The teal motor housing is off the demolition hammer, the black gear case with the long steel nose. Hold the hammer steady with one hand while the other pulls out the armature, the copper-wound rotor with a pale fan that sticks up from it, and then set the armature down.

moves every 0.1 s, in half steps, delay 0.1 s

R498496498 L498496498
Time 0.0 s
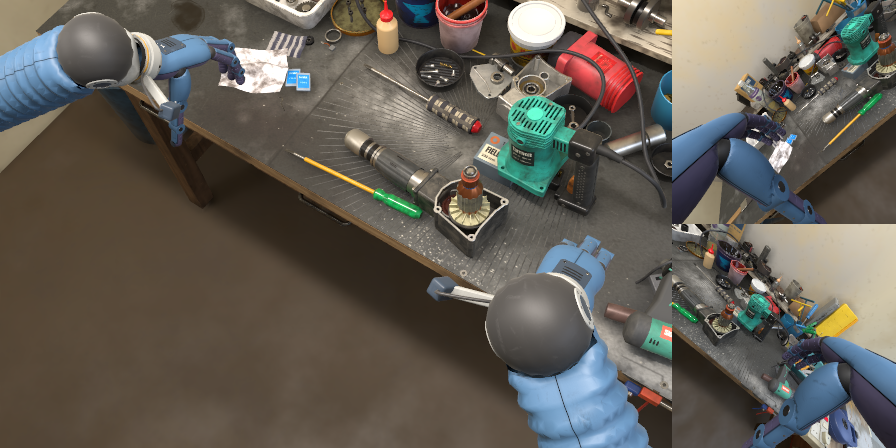C562 R537699322500600500558500582116t515473639i523611642m506611642r489611637e562705201 L427706409500600500442500419116t515527639i523389642m506389642r490388637e304711394

R498500502502500502500t500503501i500496500m500496500r500496500 L504498498t500497501i500504500m500504500r500504500
R500506508506502504500t500506502i500493500m500493500r500493500 L512502500t500494502i500507500m500507500r500507500
R504518520510504510500t500509502i500490500m500490500r500490500 L528512502500502500500t500491502i500510500m500510500r500510500
R506530534516504518500t500510501i500490500m500490500r500490500 L546518504500504498500t500490501i500510500m500511500r500510500
R508540546522504522500t500509503i500490500m500489500r500489500 L562526506t500491503i500511500m500511500r500511500
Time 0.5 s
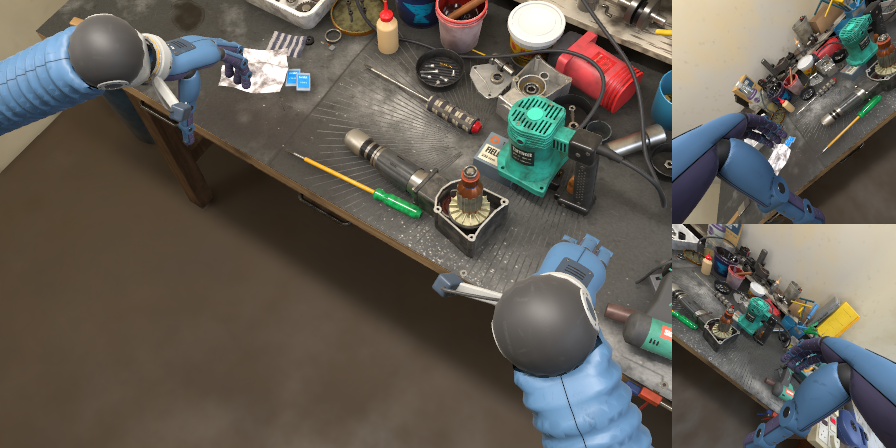C562 R537702325494600505559499581106t515481641i523602642m506602642r489603637e563707201 L431708409500600500441500419106t515519641i523398642m506398642r490397637e307711394

R508544550524506524500t500509501i500490500m500489500r500489500 L570530505500502498500t500491501i500511500m500511500r500511500
R508546550526508526500t500511500i500489500m500489500r500489500 L572530503500504498500t500492500i500511500m500510500r500511500
R506544550526508526500t500509501i500499500m500501500r500495500 L568530506498504498500i500505500m500505500r500505500e556508508
R504544550526508524500t500512504i500495500m500499500r500498500 L568532506498504498500t499496499i500504500m500504500r500504500
R502544550526508524500t500494500i500498500m500498500r500499500 L568530506500504498500t500498497
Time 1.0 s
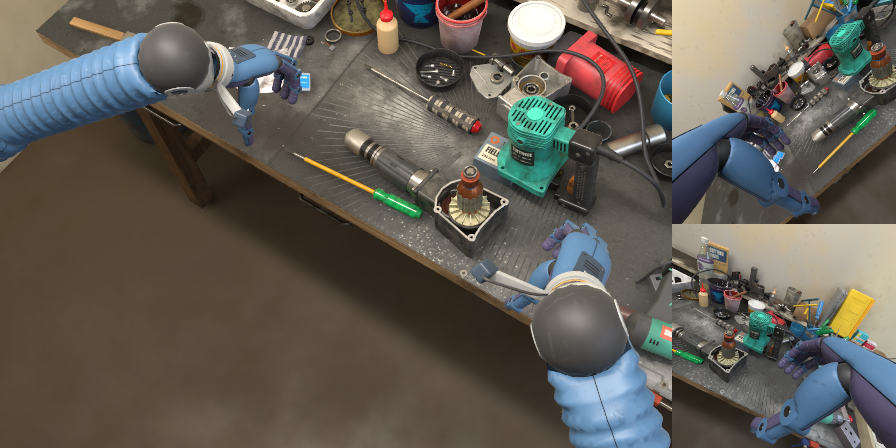C562 R539714341473592528564496576079t515496643i523590642m506591642r490588637e565719199 L451717411501600498439499421082t515510644i523413642m506412642r490412637e321714397

R502552550526508526500t500496497i500495500m500495500r500497500 L568538506500504498500t500496498i500502500m500502500r500502500
R502548552528508526500t500497496i500497500m500495500r500497500 L568536510500504498500t500497500m500501500
R500546550528506526500i500498500 L568534508500504498500t500498501i500502500m500501500
R498546548526506526500 L566536506500504498500t500492502i500506499m500503499
R496546546526508526500t500503500 L564536506500504496500t500497501i500501500m500501500e552514500
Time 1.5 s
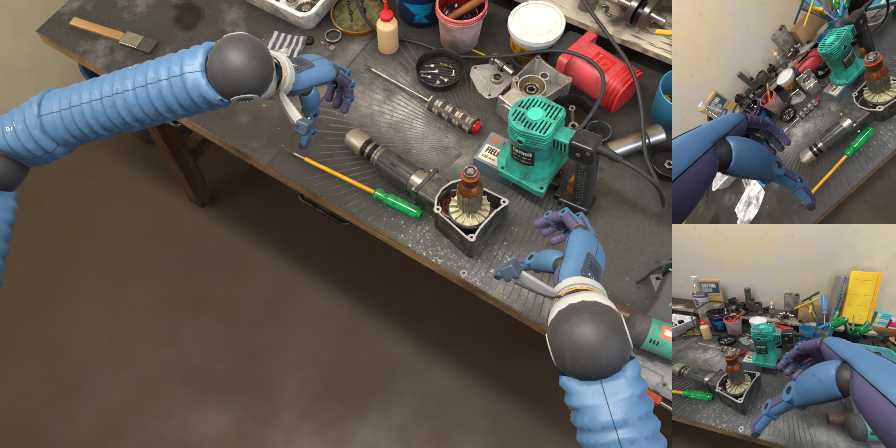C562 R539727356456574550570494571075t515494642i523584642m506585642r490585637e565732198 L470727413501600497436499423073t515503642i523416642m506415642r490414637e336718398

R494546546526508526500t500503500 L562536506t500500499i500498500m500499500e554518500
R490544546526508526500t500504501e498556512 L562540506500502498500t500503499e558524498
R490544546526508526500t500512503i500493499m500496499 L562542508500504498500m500499500e558526496
R488536542526508524500t500501500i500499500m500499500 L560540508500504496500e552524496
R484544538526508524500i500501500m500501500 L554552504e550532496
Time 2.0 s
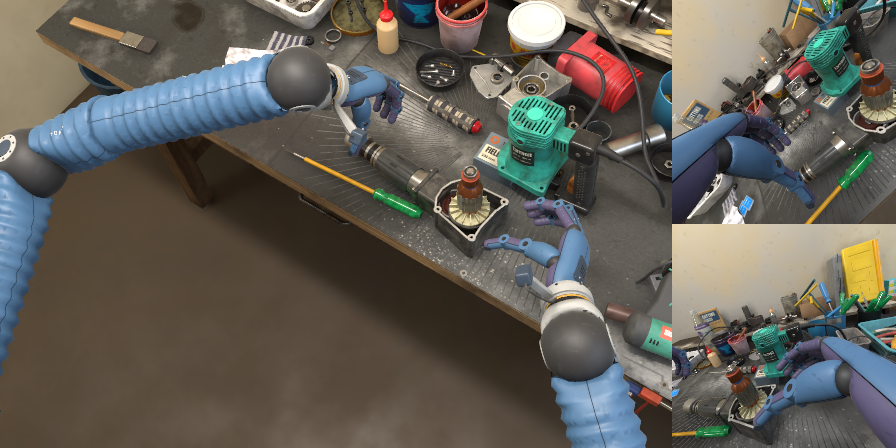C562 R538738369445548568576496564063t515503644i523580642m506582642r490585637e565746200 L488738415503600497433499426072t515502642i523415642m506415642r490414637e350722398

R484546536524506524500 L544556506500502498500e544534496
R484526532520506520500i500502500m500501500 L534536504
R484520518514504516500 L516534500
R486516512510502510500 L506528498
R494504506506502504500 L500510500
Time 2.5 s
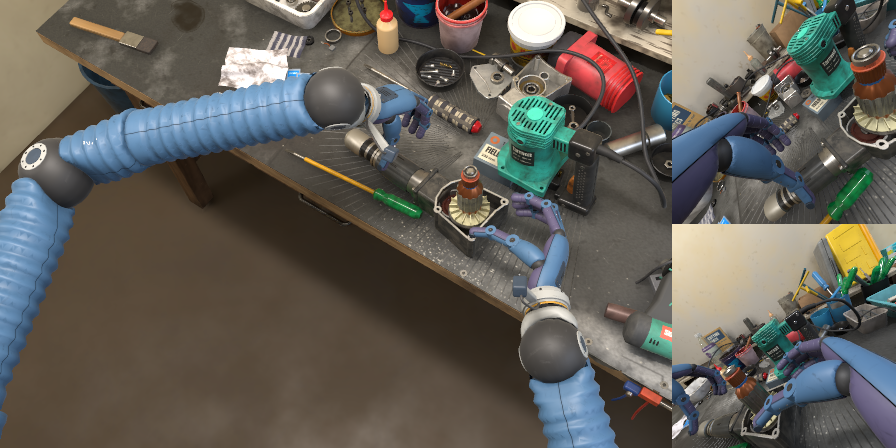C562 R534746378442525577580499560070t515499643i523584642m506584642r490585637e562763204 L498751416504600496432500427072t515502642i523415642m506415642r490414637e359728397

R496498502502502502500 L498504500500502500500
hold
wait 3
L496496498
R494494500 L494492498
hold
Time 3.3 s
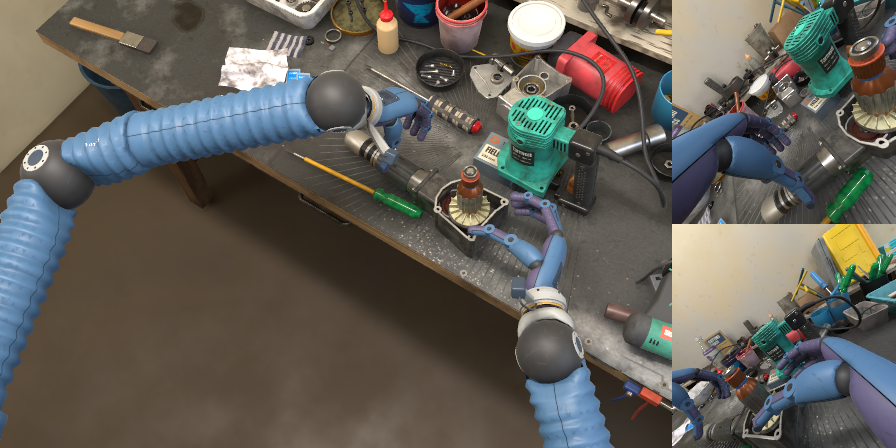C562 R534746378442523578580499560070t515499643i523584642m506584642r490585637e561766205 L498752416504600496432500427072t515502642i523415642m506415642r490414637e359729397

hold
hold
R490498506 L498506500
R484500516 L498516500
R476504528 L498528498
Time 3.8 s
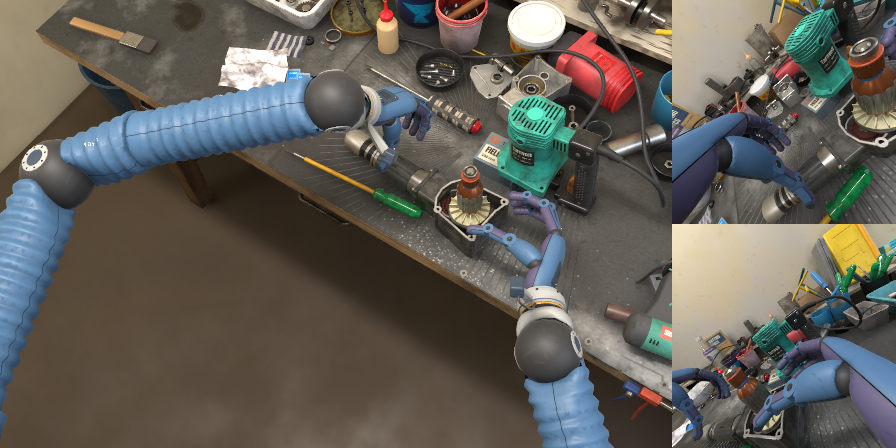C562 R533746379442523578580499560070t515499643i523584642m506584642r490585637e561766206 L498752416504600496432500427072t515502642i523415642m506415642r490414637e359729397

R472506534 L498536498
R470506536 L498540498e502522500
R470506536t500502500i500498500m500498500r500498500 L498540498t500498500i500502500m500502500r500502500e502520500
R472504532t500505501i500495500m500495500r500495500 L500534498t500495501i500505500m500505500r500505500
R478502524r500495500 L500526498t500495501r500505500
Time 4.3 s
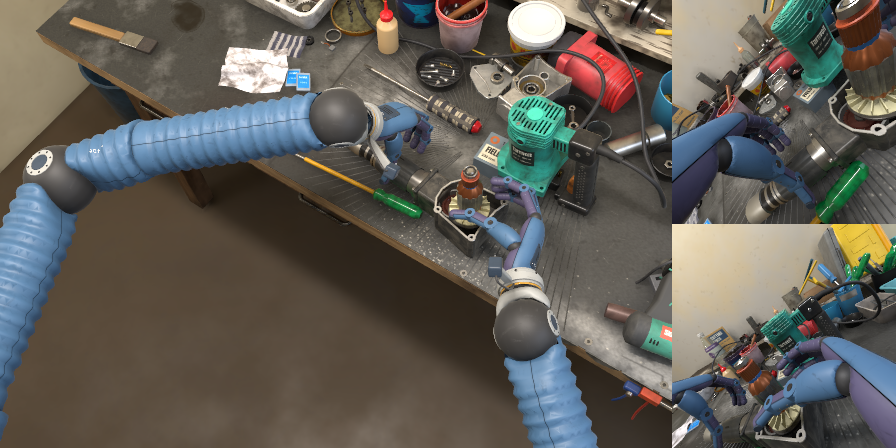C562 R527749388442523578580499560069t515500643i523584642m506584642r490585637e559771216 L498763416504600496432500427071t515502642i523415642m506415642r490414637e358734397

R484500516t500505501i500495500m500495500r500495500 L500516498t500495501i500505500m500505500r500505500
R488500510t499500500i500495500m500495500r500495500 L498508498t500496500i500505500m500505500r500505500
Ri500495500m500495500r500495500 Lt500496500i500505500m500505500r500505500
Rt500499500i500495500m500495500r500495500 L496500500t500501500i500505500m500505500r500505500
Ri500495500m500495500r500495500 Li500505500m500505500r500505500
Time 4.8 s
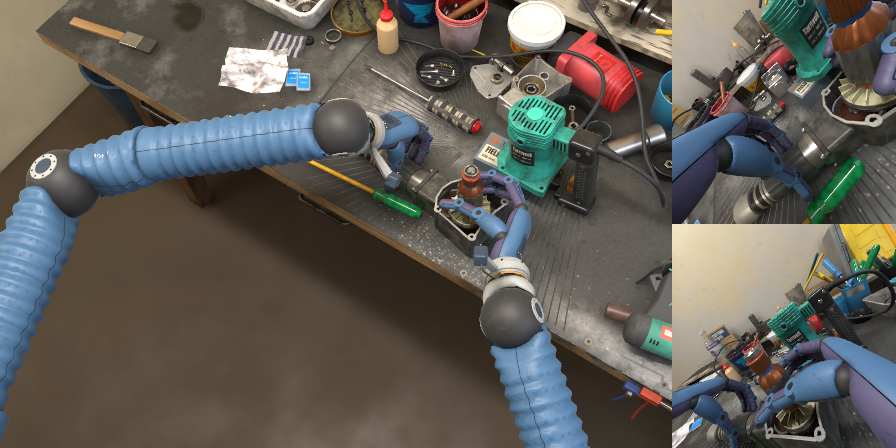C562 R523750392442523578580499560058t515503643i523575642m506575642r490576637e557773221 L498767415504600496432500427056t515495643i523424642m506424642r490423637e357737397

Ri500495500m500495500r500495500 Li500505500m500505500r500505500
Ri500495500m500495500r500495500 Li500505500m500505500r500505500
Rt500499500i500495500m500495500r500495500 Lt500490501i500504499m500502499r500505500
Ri500495500m500495500r500495500 Lt501469503i499514496m500506498r500503500
Ri500495500m500495500r500499500 Lt502448499i498524491m500512495r500507498
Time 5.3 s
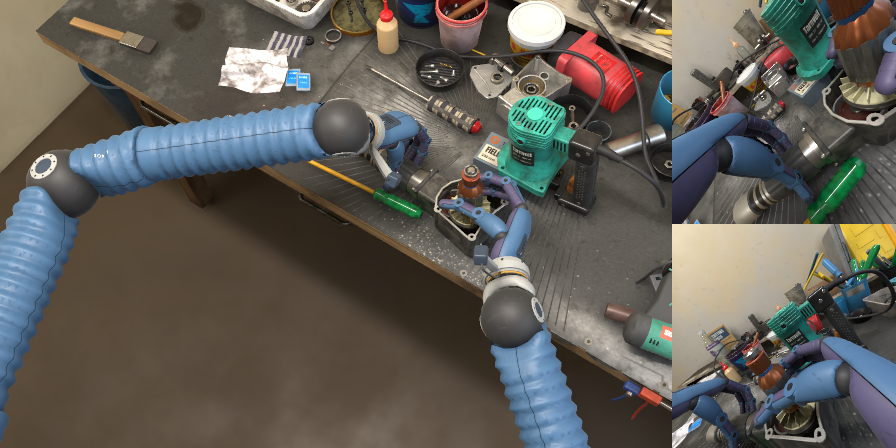C562 R524750392442523578580499560051t515501643i523567642m506568642r490569638e557773221 L498768416504600496432500427053t515497643i523429642m506429642r490430638e357737397

Ri500495500m500501500r500501500 Lt503446497i497527490m500514495r500509497
R498496500t500500499i500495500 Lt503446495i497529489m500517494
Ri500498500m500501500 Lt504445495i497530489
Rt501519503i499491496m500493498r500497499 Li497530489
Rt501540503i497481492m500487496r500494498 Lr500509497
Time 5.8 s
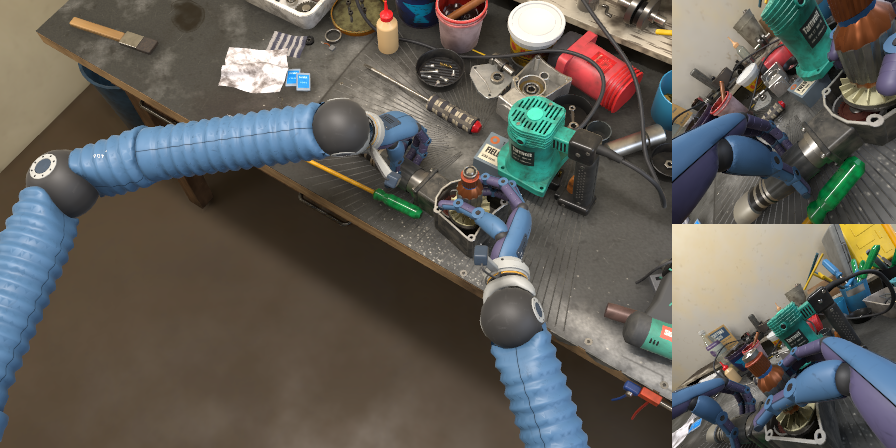C562 R524750392442523578580499560050t515500643i523562643m506567642r490569638e557773221 L498767415504600496432500427046t514491645i524430642m506429642r489430638e357737397

Rt503557499i496473487m500484494r500492498
R498496500i496472486m499484493r500492498
Rt503550495i496469485m499481492r500491497
Rt503548494
hold
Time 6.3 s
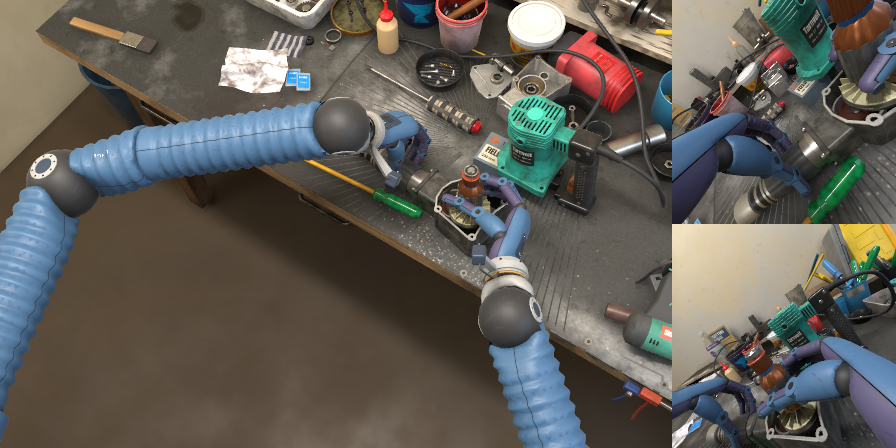C562 R523750392443523579581499559035t514512647i524561642m506565642r489568638e557774221 L498767416503600496432499427046t514490645i524429642m506429642r489430638e358737397

R500494500 L498504500
R500490500 L498506500
R500486500
R500480500t505549496i490470485
R500472500
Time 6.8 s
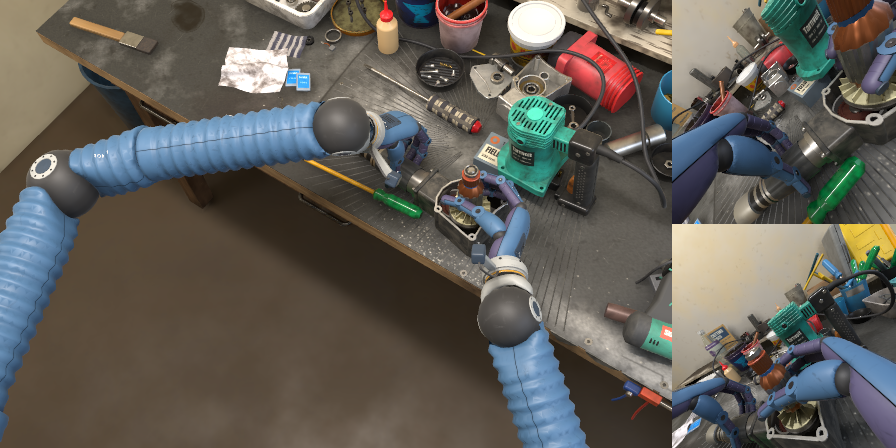C562 R523750392443523579581499559036t513511646i529560642m506564642r489568637e557773221 L498767416503600496432499427046t514490645i524429642m506429642r489430637e358737397

R500468500
R500462498t511546494m500482492
R500454496t509548493i498471486m500483492r501492498
R496460498e506472508
R496462500t504547494i496468484 L498504500t505446495r501508498
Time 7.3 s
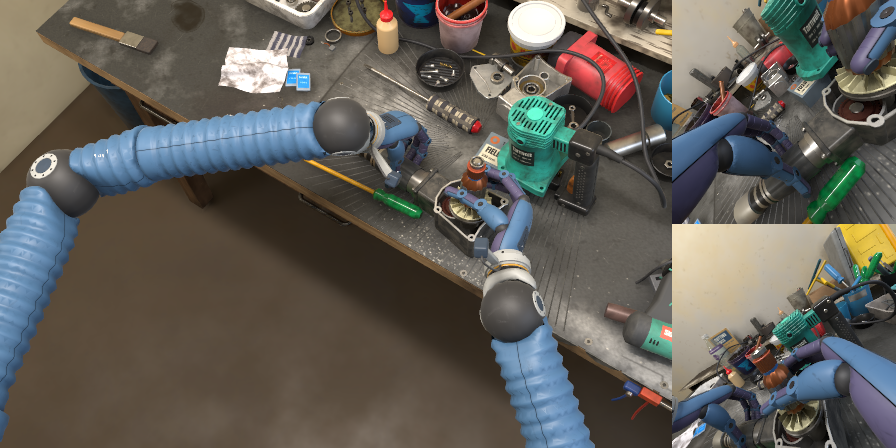C562 R523744392442522579580499559033t512515646i522563643m506564644r489569638e558771222 L498767416503600496432499427046t514490645i523430642m506429642r489430637e358737397

R496460500 L498502500
R496460500 L498500500
R496462500t510545494i486480489m500480490r501488496
R498470500i495499501m500489494r501483494
Rt507536488i494484498m499479496r500495499
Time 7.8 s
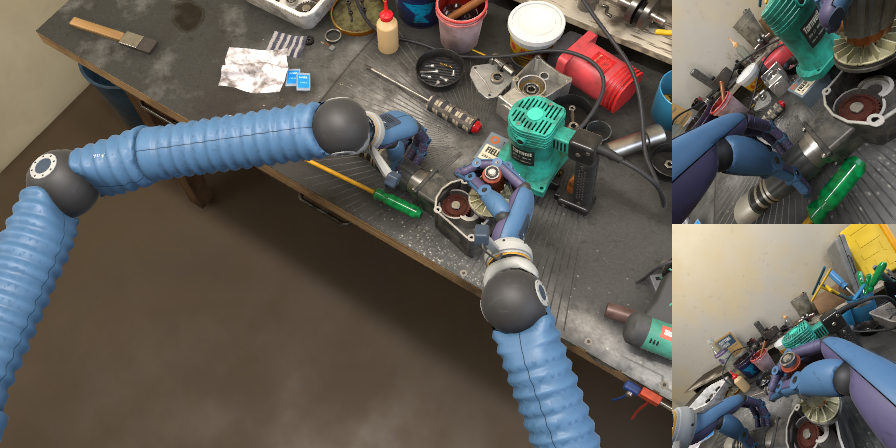C562 R523734393442522578580499560000t511542645i522538632m506552637r489564636e559765224 L498767416504600496431500427046t515490645i524430642m506429642r490430637e357737397

R496496500i495480495r500498500
Rt509536488i494479492m501476494r500499501
Rt506535487i493480488m504483494r502496500
Rt505532487i492478486m501490497r501495499
R496496504t503532486m500493499r500495499
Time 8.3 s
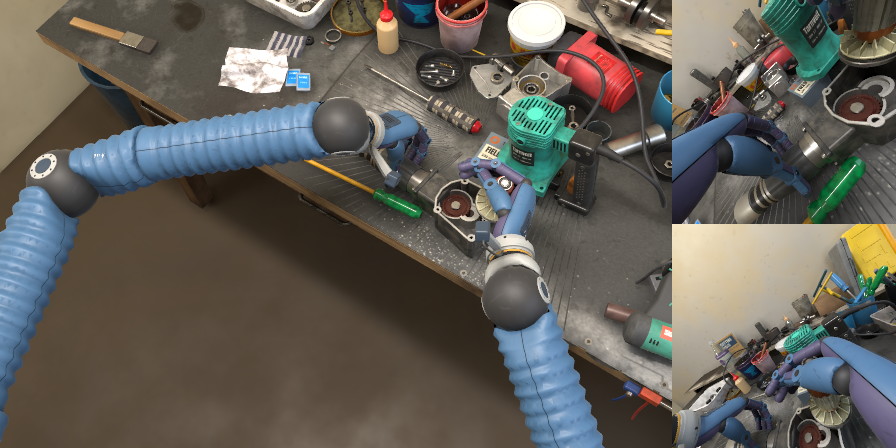C562 R523733393442523578580499560000t514554642i521536638m505535636r490558635e559764224 L498767416503600496431499427046t515490645i524430642m506429642r490430637e358737397

R496496508m500492496r500495499
R494498512t504533486m500494498
R492498512i493481487
R492500512r500497500
R494500512t502529486m499492495r500497500
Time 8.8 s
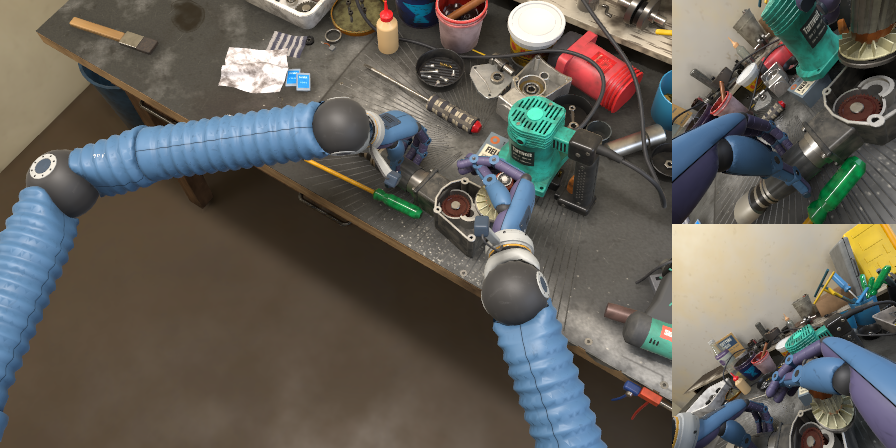C562 R523733395442523578580499560000t514557642i521534637m505536638r490554635e559764226 L498767416503600496431499427046t515490645i524430642m506429642r490430637e358737397

R494500512 Lt506447495
R494502512i492480486m499493496r500496499
R494502512t501534485m499496499
R494504512
R494504512
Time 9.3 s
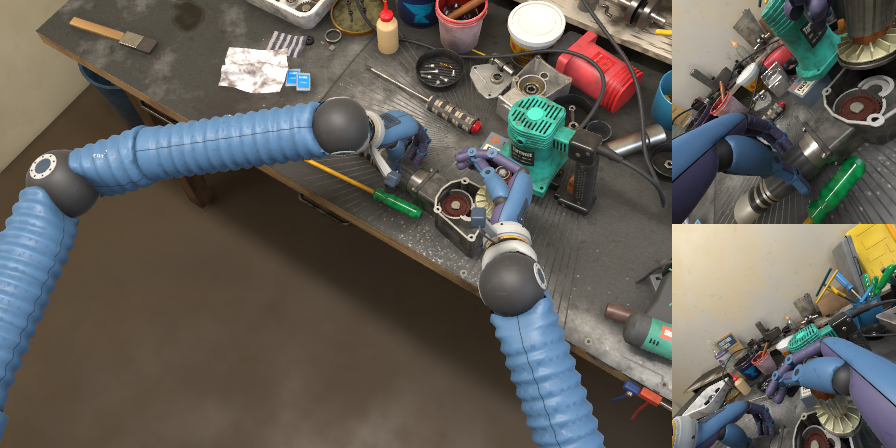C562 R522733398442524578580498560000t515552643i521535638m506533636r490553635e558763229 L498767416503600496431499427046t515490645i524430642m506429642r490430637e358737397

R494504512
R494504514t498535485m499497500r500498500
R494506514
R496506512
R496508508t503529487m501496499r501497499
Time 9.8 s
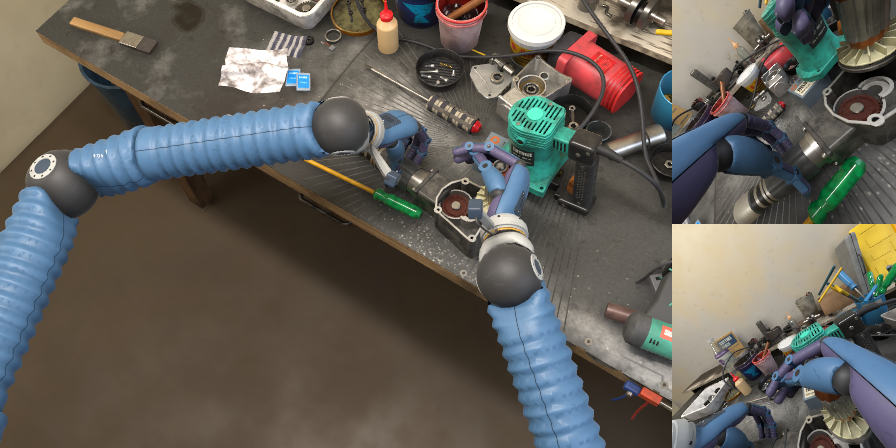C562 R522733401442525578580498560000t511557641i520532636m504534637r489551635e557763233 L498767416504600496431500427046t516490644i524430642m506429642r490430637e358737397

Rt503525489i494484489m501493496r501496499
R498506502t501519491m500491494r501495498
hold
Rt498517491r500498500
R498502500
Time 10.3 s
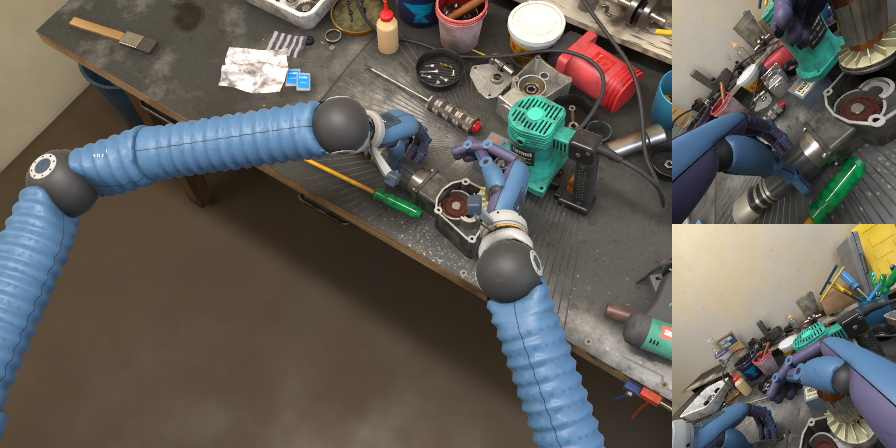C562 R522734402442525578580498560000t514563639i520531635m505534637r490547634e557763234 L498767416504600496431500428046t516490644i524429642m507429642r490430637e358737397

R498498498i493483488 Lt505448496m499517495
R496494498t497520491m500495497r500498500
R494492500t497520491
R490492502t497519491r500497499
R488494502t498517492i494485489m500493496r500497499
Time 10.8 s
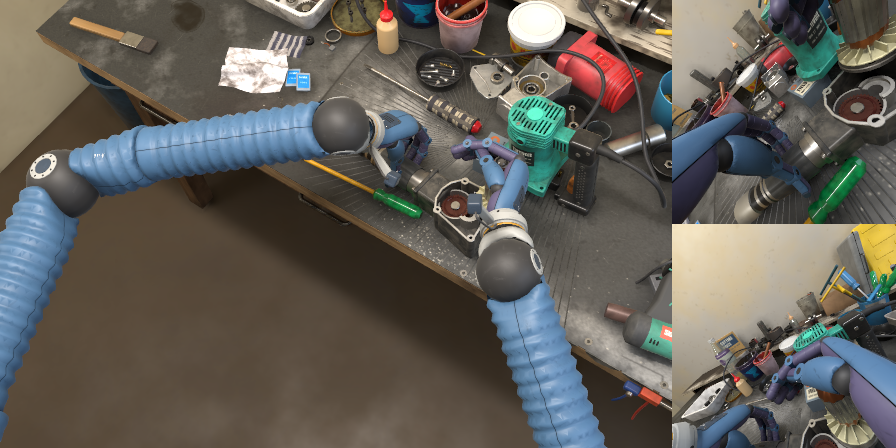C562 R521733402442524578580498560000t512563639i519529635m505533636r490547635e557763234 L498767416504600496431500428046t515490645i524430642m506429643r490430637e357737397

R488496500i495486490r500497499
R490498500m500493497
R492502500
R496506500
R496508498m500493496
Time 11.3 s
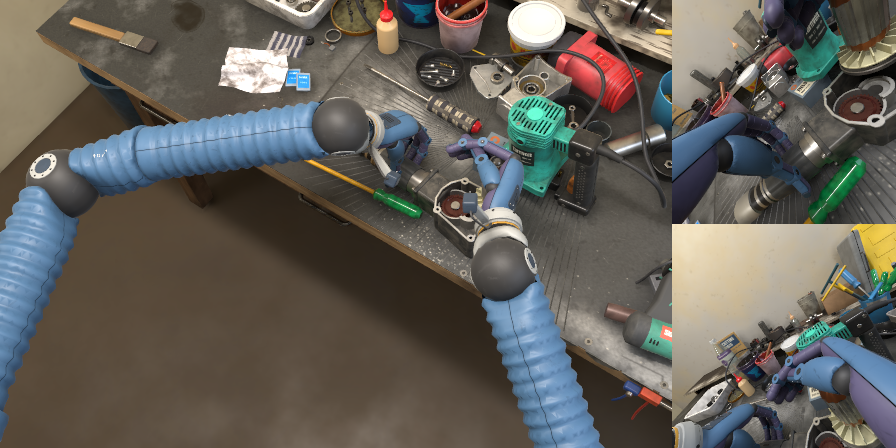C562 R520733403442523578580498560000t512563639i519529634m505533637r490545634e556764235 L498767416504600496431500428046t515490645i524430642m506429643r490430637e357737397

R498508498t499517492r500498499
hold
hold
hold
R496502504t499510496i497492495m500496498r500499500
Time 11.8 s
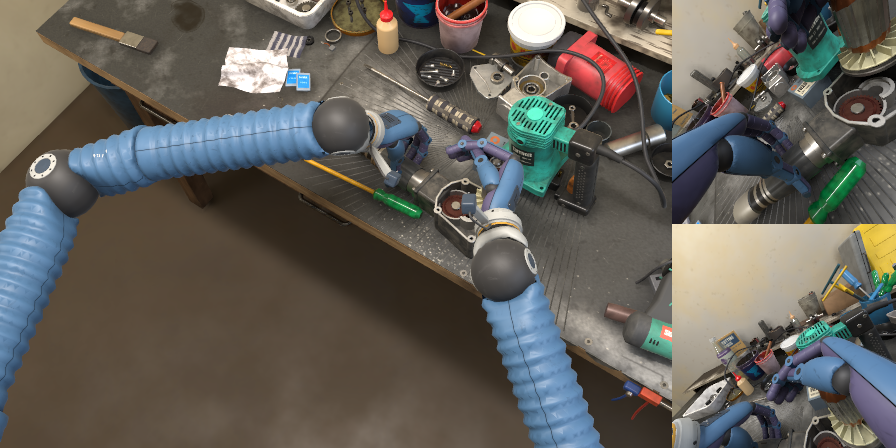C562 R520733403442524578580497560000t512563639i519529634m505533636r490544633e556764235 L498767416504600496431500428046t515490645i524430642m506429643r490430637e358737397

R498500506t500501500i500499500m500499500r500500501
R498498506t500499500i500500499m500501500r500501500
R498496504t499499500i499498499m500500499
R498496502t498499500i499498498
Rt498499500i499498499m500501500r500501500
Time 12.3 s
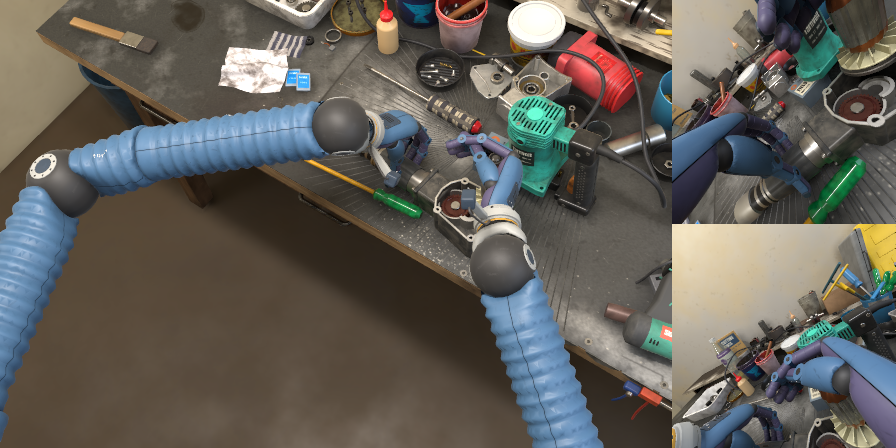C562 R520733404442524578580498560000t514563640i521532636m505534636r490545634e556764236 L498767416504600496431500428046t515490645i524430642m506429643r490430637e357737397

Rt497495501i499501498m500504500r500504500
Rt497481503i501510502m499513502r500509501
Rt498467504i502519505m499519504r500512502 Lt506449496m499517494r500507499
Rt500453503i501527507m499524506r500519503
Rt500442501i500531507m499530508r499523502
